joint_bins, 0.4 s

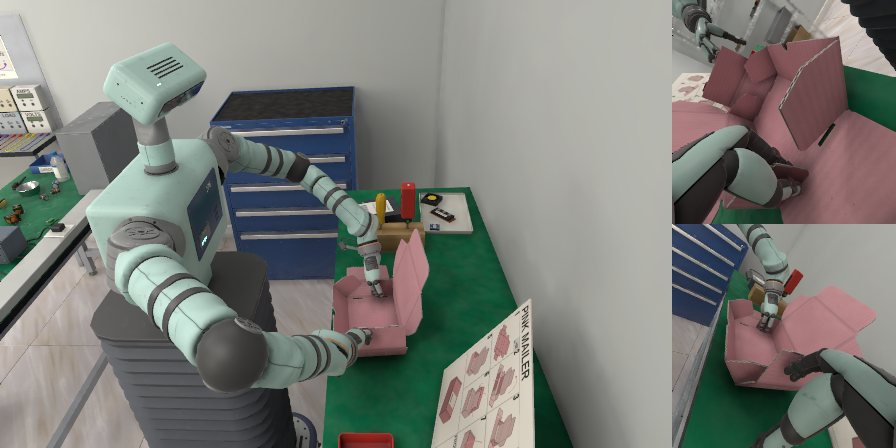R joints 82 65 -116 115 -25 -3 116, 384 -138 929, -6 23 -97, 55 82 16, 81, tips 13 -11 103, 17 88 104, 4 90 106. L joints 38 51 -59 93 91 -44 -43, 445 162 845, 25 2 -97, -9 100 0, 0, tips 11 -30 104, 17 -38 104, 4 -40 104. Torso joints 339. Base. Camera 444 -852 1745, -9 83 -55, 100 6 -6

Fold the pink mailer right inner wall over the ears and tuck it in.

160 96 99 153 198 46 158 255 128 128 128 128 128 128 128 128 128 128 128 128 128 128 128 128 1 128 128 128 128 128 128 128 128 128 128 128 128 128
